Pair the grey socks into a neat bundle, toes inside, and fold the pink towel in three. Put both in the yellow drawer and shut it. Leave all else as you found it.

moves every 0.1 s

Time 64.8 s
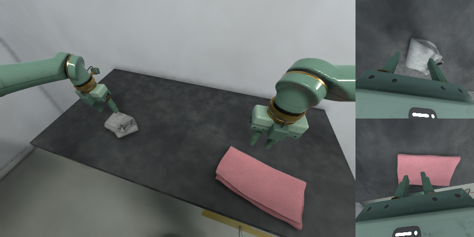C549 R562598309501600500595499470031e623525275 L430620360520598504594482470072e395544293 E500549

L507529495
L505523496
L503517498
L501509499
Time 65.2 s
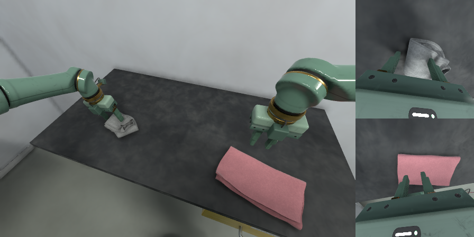C549 R562598309501600500595499470031e623525275 L432630359520598504594482470072e396549293 E500549

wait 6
L500500499
hold
hold
hold
L499501500
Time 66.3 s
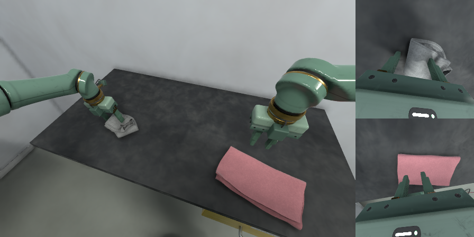C549 R562598309501600500595499470031e623525275 L432631358520598504594482470072e396549293 E500549

L499502500
L500502499
hold
hold
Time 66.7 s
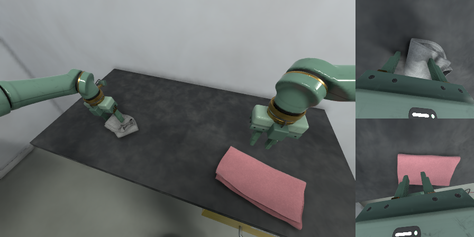C549 R562598309501600500595499470031e623525275 L432631359520598505594482470072e396550293 E500549

L503502499500500500492
L505502498
L507502497500501499492
L507501497e502497502
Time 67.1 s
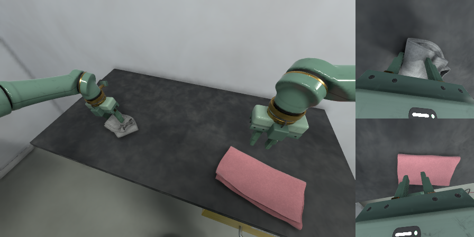C549 R562598309501600500595499470031e623525275 L434631358521598505593482470056e396550293 E500549

L507501497500500500492e502497502
L507501498
L506502498500500500492
L506502498
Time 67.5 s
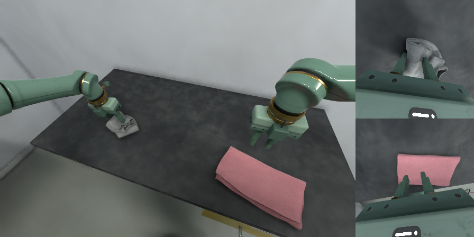C549 R562598309501600500595499470031e623525276 L436631357521598504593482470040e397549294 E500549

L506502497500501500492
L507502497
L507503498500500501492
L506503498
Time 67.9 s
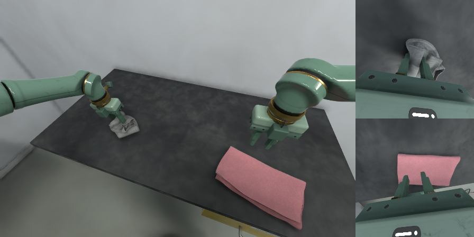C549 R562598309501600500595499470031e623525276 L439631356521598504593482469026e397549294 E500549

L504503498499500500492
hold
L500504499500500500492
hold
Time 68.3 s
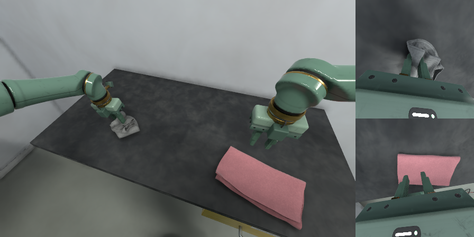C549 R562598309501600500595499470031e622525276 L440631356521598504593481469016e397549294 E500549

L500504500500500501493
hold
hold
hold
L504488498500500500494
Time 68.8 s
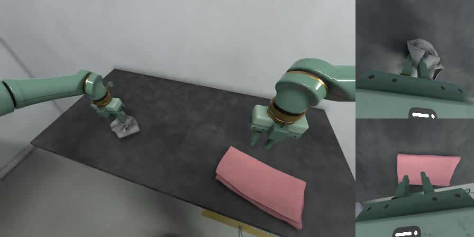C549 R562598309501600500595499470031e622525276 L440631356521598504593482470014e397548295 E500549

L508472497
L511462496501500501500
L511458496501500503500
L511457496502499507495
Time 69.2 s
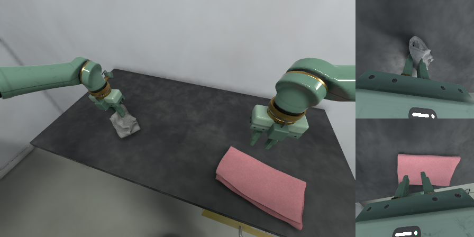C549 R562598309501600500595499470031e623525275 L443619355519598505594483469012e395540293 E500549

L508459499503497509500
L501462505504492510500
L492466511505487509500
L481472519506480506500
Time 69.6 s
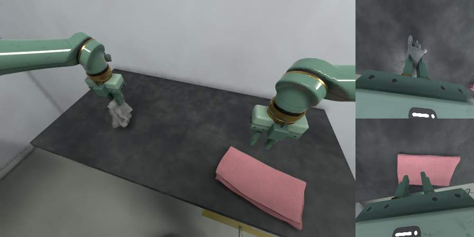C549 R562598309501600500595499470031e622525275 L444602356504599512598498479011e397529294 E500549

L473478526507475503500
L468482530508473500500
L468484529508473499500
L479489518506482500500
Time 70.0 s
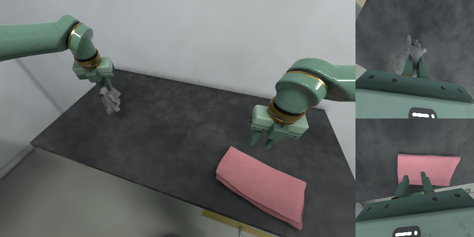C549 R562598309501600500595499470031e623525275 L432594368496597522599500516011e398527294 E500549

L492495507
hold
hold
hold
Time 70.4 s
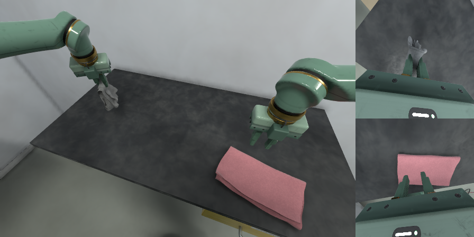C549 R562598309501600500595499470031e623525275 L430593370494597524598500522011e398527294 E500549

hold
hold
B497499499
B489497494
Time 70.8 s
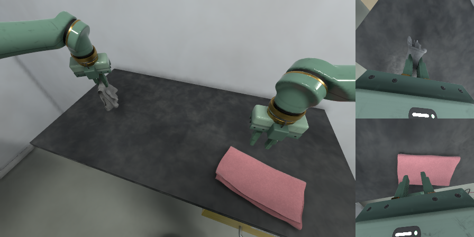C549 R562598309501600500595499470031e623525275 L430593370494597524598500522011e398527293 E500549

B479495488
B468492481
B458489475
B450487470
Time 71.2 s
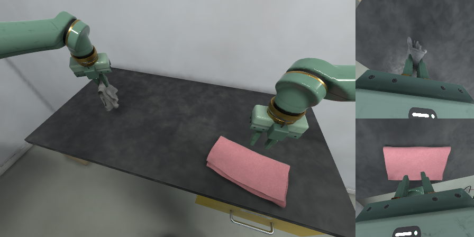C549 R562598309501600500595499470031e623525275 L430593370494597524598500522011e398527293 E500549

B443486466
L500499498 B437485463
B433484461
B432484460
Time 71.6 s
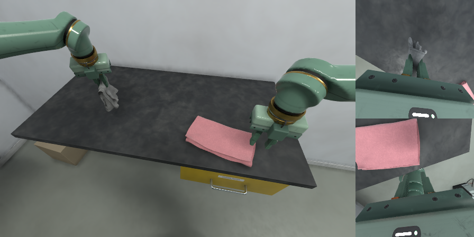C549 R562598309501600500595499470031e623525275 L430593370494597524598500522011e398527294 E500549

B433484460
B435485461
B439485464
B445486467
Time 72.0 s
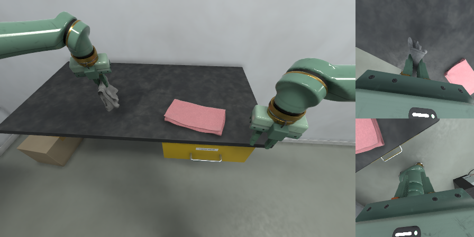C549 R562598309501600500595499470031e623525276 L430593370494597524597500522011e398527294 E500549

B453488472
B462491477
B472493484
B483495490
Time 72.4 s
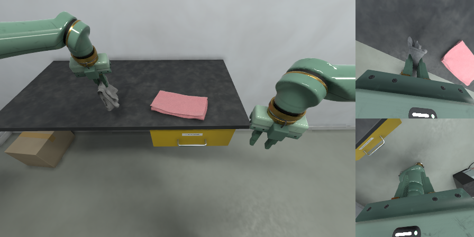C549 R562598309501600500595499470031e623526276 L430592370494597524597500522011e398527294 E500549

hold
hold
hold
hold
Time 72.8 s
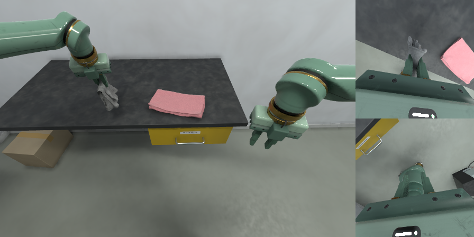C549 R562599309501600500595499470031e623525275 L430593370494597524597500522011e398527293 E500549

hold
hold
hold
hold
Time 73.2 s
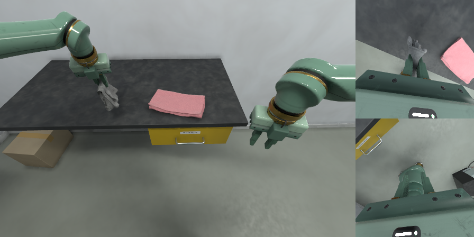C549 R562598309501600500595499470031e623525275 L430593370494597524597500522011e398527294 E500549

hold
hold
hold
hold
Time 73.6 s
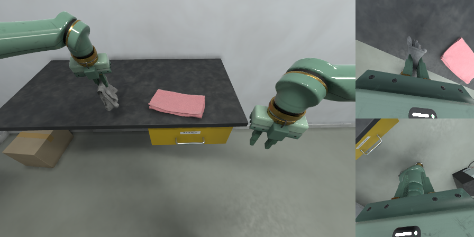C549 R562598309501600500595499470031e623525275 L430593370494597524597500522011e398527294 E500549

hold
hold
hold
R479512511507495499508
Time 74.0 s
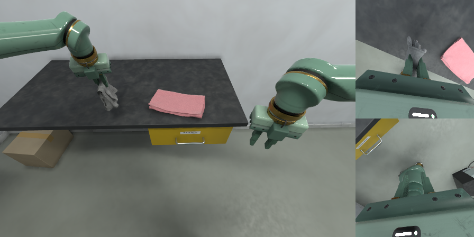C549 R562598309501600500595499470031e623525275 L430593370494597524597500522011e398527294 E500549

R458524523515490498500
R447530529518487498500
R447529529519486498500
R449530527518487498500
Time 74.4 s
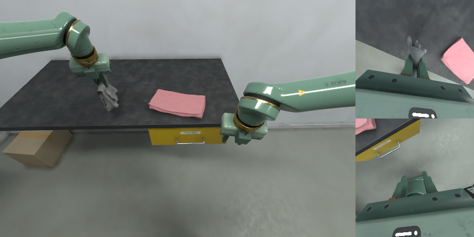C549 R546608318503598519599501484039e607530291 L430593370494597524597500522011e398527294 E500549

R452531526517488499500
R458533526514490500500e457523523
R465535524511492500500
R475537521507495500500
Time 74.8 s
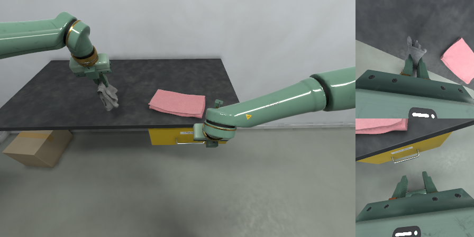C549 R526623331500591541600500500039e589539302 L430593370494597524597500522011e398527294 E500549

R482540519
R486541519
R487542519
R488541519e477531500
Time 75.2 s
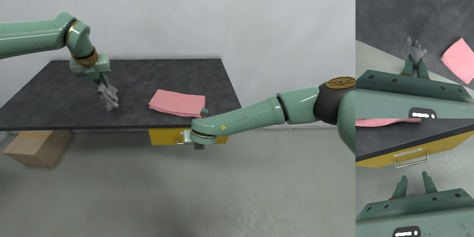C549 R519640339499590543600500502039e579553304 L430593370494597524597500522011e398527294 E500549

R489539517501500500500e477528499
R493524510
R498509503
hold
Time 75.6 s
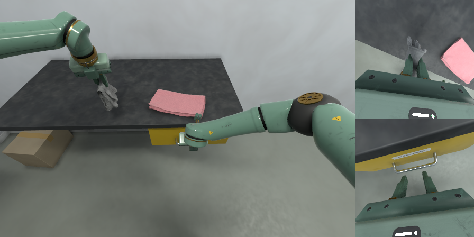C549 R516651344500590543600500501039e573560303 L430593370494597524597500522011e398527294 E500549

R500500499
hold
hold
hold
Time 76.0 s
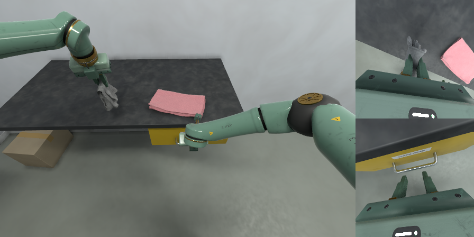C549 R516651344499590543600500502039e573560303 L430593370494597524597500522011e398527294 E500549

R500502511
R500506522501499500500
R500509525
R500510521
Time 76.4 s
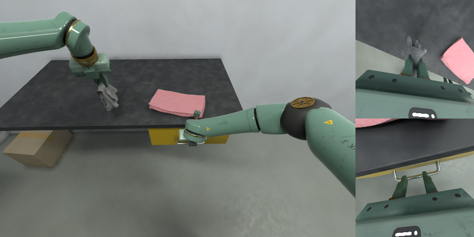C549 R516653351499590544600500502039e571563303 L430593370494597524597500522011e398527294 E500549

R500512515
R500514508
R501515503
R500512501
